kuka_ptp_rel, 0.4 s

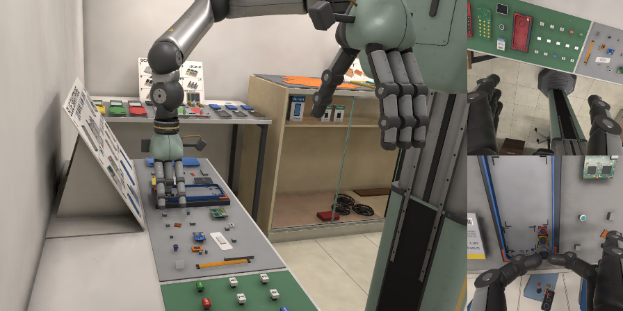R joints 83 48 -114 95 -59 -6 52, 498 -288 899, 0 5 -100, 11 99 5, 6, tips 0 -13 129, 23 91 139, 0 11 131, -23 88 140. L joints 138 40 -126 131 -65 24 -95, 408 197 1191, 0 0 -100, 0 -100 0, 126, tips 0 76 145, 23 -74 147, 0 -74 147, -23 -74 147. Torso joints 880. Base. Camera 769 556 1282, -45 -84 -30, -89 44 9

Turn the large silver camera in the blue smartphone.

R: PTP_REL {A1 0.86, A2 0.15, A3 -0.05, A4 0.91, A5 -0.67, A6 -0.21, A7 -1.27}
R: GRIP(0.0)
R: SET_index({index_x 0.0, index_y 1.5, index_z -2.2})
R: SET_ring({ring_x 0.0, ring_y -5.7, ring_z 3.2})
